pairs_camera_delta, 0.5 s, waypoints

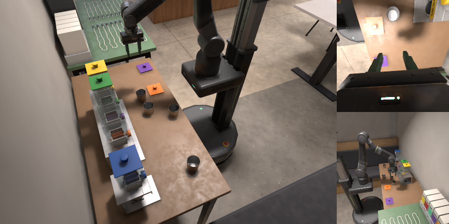R -187 -321 1150, -2 66 75, -92 27 -27, 52. Base. Camera 912, -1 -65 -76

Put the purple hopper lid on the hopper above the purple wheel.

position x=+23 y=-43 z=+193 rotation rx=+0.7 ry=-0.3 rz=-2.1 | base forward=+0 left=+0 turn_left=+0.0
